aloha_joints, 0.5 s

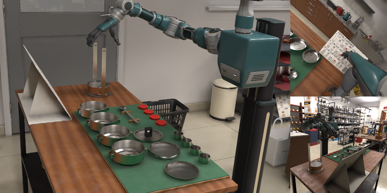R joints 69 86 -46 93 90 -74 0, 507 -462 306, 3 2 -100, 99 12 3, 96, tips 15 -29 113, 21 122 114, 4 123 115, -13 124 111, -29 119 90. Torso joints 655. Base. Camera 1129 1317 737, -41 -85 -34, -91 41 5
[1.212, 1.494, -0.810, 1.628, 1.571, -1.295, 0.004, 1.00, 0.015, -0.029, 0.113, 0.021, 0.122, 0.114, 0.004, 0.123, 0.115, -0.013, 0.124, 0.111, -0.029, 0.119, 0.090, 0.655, 0.000, 0.000, 0.000]

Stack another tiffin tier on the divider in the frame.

[1.265, 1.362, -0.925, 1.810, 1.528, -1.242, 0.107, 1.00, 0.015, -0.029, 0.113, 0.021, 0.122, 0.114, 0.004, 0.123, 0.115, -0.013, 0.123, 0.111, -0.029, 0.119, 0.091, 0.654, 0.000, 0.000, 0.000]
